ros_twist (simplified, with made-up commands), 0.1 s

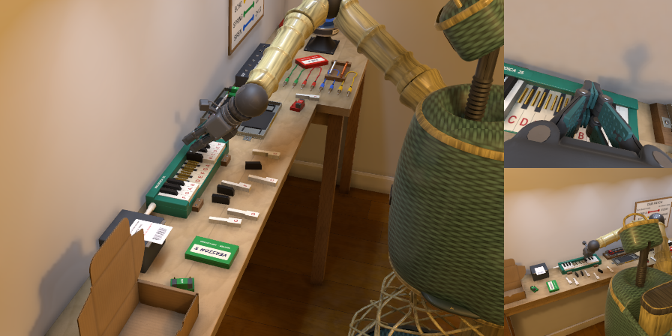R 753 -38 87, 72 -3 -69, -4 -100 0, 0. Camera 240 1367 973, 20 -82 -54, -97 -25 3

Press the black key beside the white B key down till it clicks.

twist: {linear: {x: 0.005, y: -0.004, z: -0.024}, angular: {x: 0.00, y: 0.00, z: 0.00}}
gripper: {position: 0.000}
